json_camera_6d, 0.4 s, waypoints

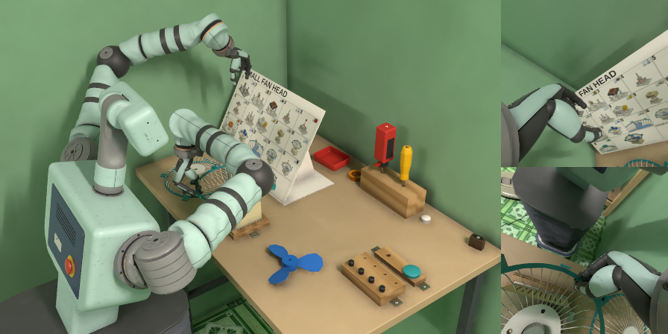R -145 69 1588, 57 67 47, -80 58 15, 0, tips 14 34 104, 19 42 106, 7 43 105. L -28 -260 1704, 5 84 53, -61 45 -65, 28, tips 13 -11 104, 12 -68 105, 5 -37 62. Base. Camera 1006, -5 -84 -54
{"right": {"position": [-0.145, 0.069, 1.588], "rotation": [0.172, 0.462, -0.870, -0.802, 0.578, 0.148], "gripper": 0.000, "thumb": [0.014, 0.034, 0.104], "index": [0.019, 0.042, 0.106], "middle": [0.007, 0.043, 0.105]}, "left": {"position": [-0.028, -0.260, 1.704], "rotation": [0.791, 0.293, -0.538, -0.610, 0.448, -0.653], "gripper": 0.028, "thumb": [0.013, -0.011, 0.104], "index": [0.012, -0.068, 0.105], "middle": [0.005, -0.037, 0.062]}, "base": [0.000, 0.000, 0.000]}

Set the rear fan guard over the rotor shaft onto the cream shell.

{"right": {"position": [-0.144, 0.072, 1.590], "rotation": [0.171, 0.462, -0.870, -0.801, 0.579, 0.150], "gripper": 0.000, "thumb": [0.019, 0.063, 0.087], "index": [0.016, 0.028, 0.099], "middle": [0.004, 0.031, 0.098]}, "left": {"position": [-0.028, -0.260, 1.705], "rotation": [0.791, 0.292, -0.538, -0.610, 0.448, -0.653], "gripper": 0.029, "thumb": [0.012, -0.011, 0.104], "index": [0.012, -0.068, 0.105], "middle": [0.005, -0.037, 0.062]}, "base": [0.000, 0.000, 0.000]}
